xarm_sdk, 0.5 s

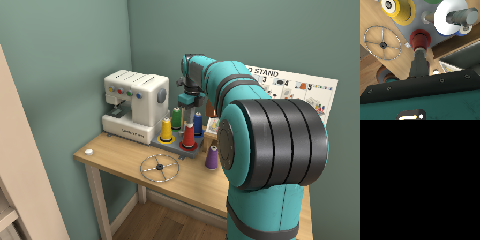R 421 -620 161, 0 1 -100, -31 -95 0, 0. Base. Camera 164 133 632, 32 -80 -51, -92 -39 4
arm.set_servo_cartesian([421.4, -619.9, 160.9, -179.7, 0.1, -18.1])
arm.set_gripper_position(0)
base.move(0.0, 0.0, 0.0)

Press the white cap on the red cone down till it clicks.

arm.set_servo_cartesian([420.9, -619.9, 151.6, -179.7, 0.2, -18.1])
base.move(0.2, 0.1, 0.0)
